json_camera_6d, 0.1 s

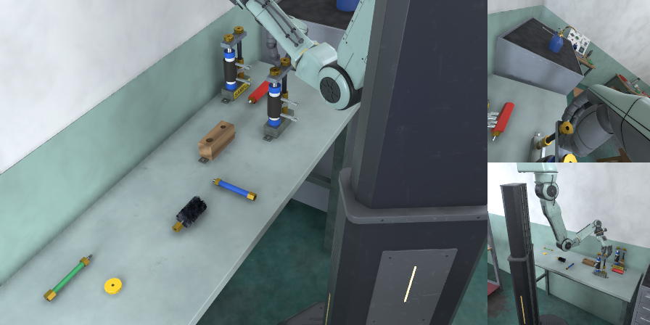R 114 -289 1430, 3 75 66, 86 -36 37, 24, tips 19 33 149, 31 77 150, 8 77 150, -13 51 67. Base. Camera 952, -3 -75 -66
{"arm": {"position": [0.114, -0.289, 1.430], "rotation": [-0.515, -0.556, 0.652, 0.857, -0.360, 0.369], "gripper": 0.024, "thumb": [0.019, 0.033, 0.149], "index": [0.031, 0.077, 0.150], "middle": [0.008, 0.077, 0.150], "ring": [-0.013, 0.051, 0.067]}, "base": [0.000, 0.000, 0.000]}

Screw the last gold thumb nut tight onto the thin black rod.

{"arm": {"position": [0.114, -0.289, 1.430], "rotation": [-0.507, -0.555, 0.660, 0.861, -0.356, 0.363], "gripper": 0.025, "thumb": [0.020, 0.033, 0.148], "index": [0.031, 0.077, 0.149], "middle": [0.008, 0.076, 0.149], "ring": [-0.013, 0.051, 0.067]}, "base": [0.000, 0.000, 0.000]}
